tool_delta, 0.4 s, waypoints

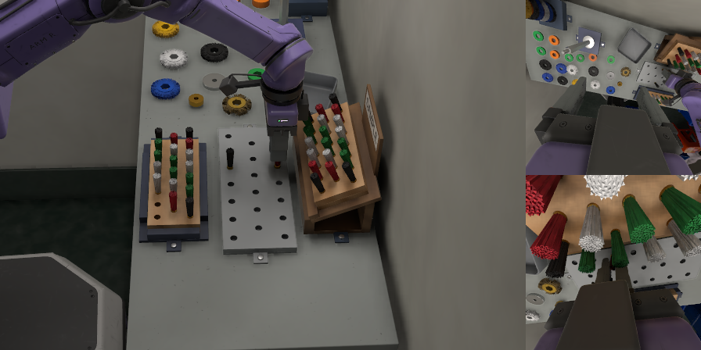R 57 1028 1134, 0 100 -1, 6 -1 -100, 12. L 59 744 1407, 0 100 0, 12 0 -99, 94. Base. Camera 1082, 2 69 72, 100 -3 0

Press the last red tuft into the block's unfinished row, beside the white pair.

R498502484500500500488 L500500500 B500500500
